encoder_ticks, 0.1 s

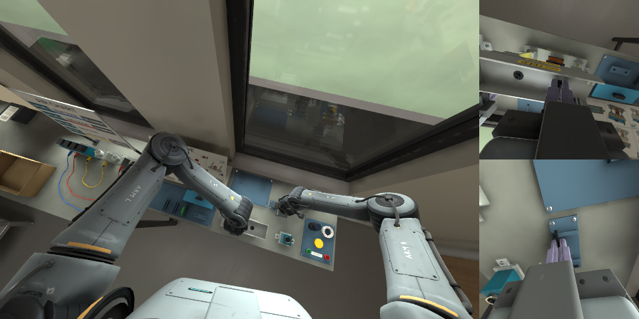R joints 57 30 -125 84 -36 -24 61, 311 -202 16, 0 0 -100, 99 -15 0, 5. L joints 71 1 -129 108 -57 -30 9, 208 22 147, 0 0 -100, 10 99 0, 9. Torso joints 666. Base. Head 8 69. Camera 216 8 967, 36 5 -93, 14 -99 0
2695,2384,626,3009,1642,1777,2742,5,2852,2063,578,3278,1398,1706,2148,9,666,0,0,2048,2140,2831

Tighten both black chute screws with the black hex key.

2695,2384,626,3010,1642,1777,2742,0,2859,2061,572,3280,1406,1715,1854,0,665,0,0,2048,2139,2831
